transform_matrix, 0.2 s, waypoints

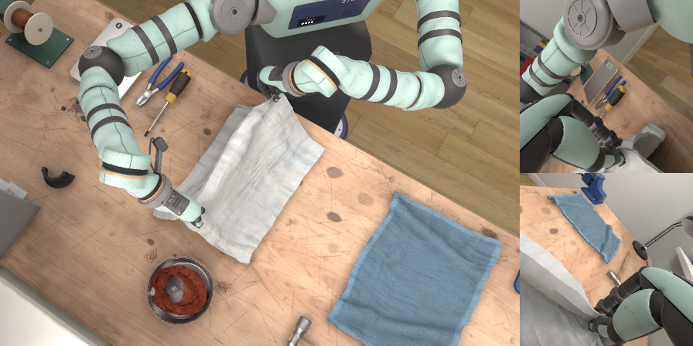R 540 -402 189, 3 -1 -100, 71 70 2, 0, tips 13 31 104, 19 41 105, 3 39 105. L 310 -186 188, 5 -8 -100, 66 75 -3, 0, tips 10 -26 106, 18 -35 103, 6 -39 106. Camera 732 -307 1040, -28 6 -96, 23 97 0
right matrix: -0.702 0.712 0.032 0.540 0.712 0.702 -0.006 -0.402 -0.027 0.019 -0.999 0.189; gripper: 0.000; thumb: 0.013 0.031 0.104; index: 0.019 0.041 0.105; middle: 0.003 0.039 0.105
left matrix: -0.747 0.663 0.051 0.310 0.658 0.748 -0.083 -0.186 -0.093 -0.028 -0.995 0.188; gripper: 0.000; thumb: 0.010 -0.026 0.106; index: 0.018 -0.035 0.103; middle: 0.006 -0.039 0.106

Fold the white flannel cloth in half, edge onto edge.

right matrix: -0.701 0.711 0.047 0.529 0.712 0.702 -0.002 -0.407 -0.034 0.032 -0.999 0.234; thumb: 0.015 0.051 0.096; index: 0.016 0.028 0.099; middle: 0.004 0.034 0.102
left matrix: -0.759 0.649 0.054 0.296 0.642 0.759 -0.105 -0.192 -0.109 -0.045 -0.993 0.232; thumb: 0.015 -0.051 0.096; index: 0.016 -0.029 0.099; middle: 0.004 -0.031 0.102
